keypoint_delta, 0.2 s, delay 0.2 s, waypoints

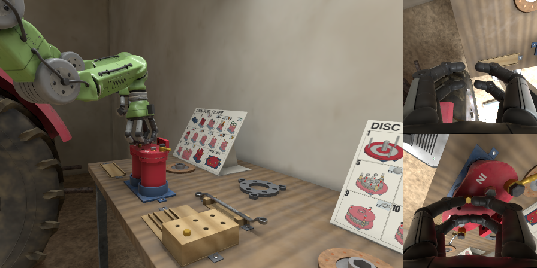R -190 154 796, 12 99 -5, 35 0 94, 8, tips 19 -14 130, 18 10 131, -18 6 129, -18 -6 129. L -368 77 1182, 0 100 0, 33 0 -94, 15, tips 19 15 131, 18 -16 131, -18 -15 131, -18 16 131. Base. Camera 1109, 0 14 99, 100 -2 0

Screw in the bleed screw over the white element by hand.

R502502500485500491506499489t500498500i500501500m500501500r500499500 L501500501500501495497501503t500500500i500500500m500501500r500499500 B500500499
